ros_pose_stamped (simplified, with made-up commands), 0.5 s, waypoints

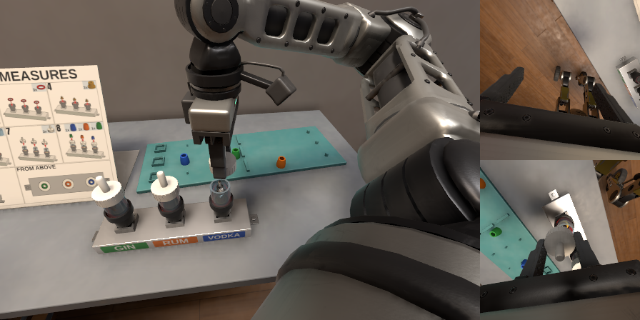R 300 -238 1054, 0 -1 -100, -61 79 -1, 43. L 452 251 1179, 0 0 -100, 0 -100 0, 110. Base. Head -47 41. Camera 97 -62 1284, 51 -56 -65, -74 -68 0
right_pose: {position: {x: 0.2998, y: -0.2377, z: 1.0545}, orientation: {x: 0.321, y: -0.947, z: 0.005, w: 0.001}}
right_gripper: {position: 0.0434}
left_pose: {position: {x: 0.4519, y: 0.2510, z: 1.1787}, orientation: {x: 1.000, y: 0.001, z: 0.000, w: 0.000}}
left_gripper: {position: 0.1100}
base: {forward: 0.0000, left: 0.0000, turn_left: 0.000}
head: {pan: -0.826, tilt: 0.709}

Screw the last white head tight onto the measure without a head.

right_pose: {position: {x: 0.2991, y: -0.2275, z: 1.0378}, orientation: {x: 0.393, y: -0.919, z: -0.001, w: -0.001}}
right_gripper: {position: 0.0388}
left_pose: {position: {x: 0.4519, y: 0.2507, z: 1.1784}, orientation: {x: 1.000, y: 0.001, z: 0.000, w: 0.000}}
base: {forward: -0.0002, left: 0.0000, turn_left: 0.000}
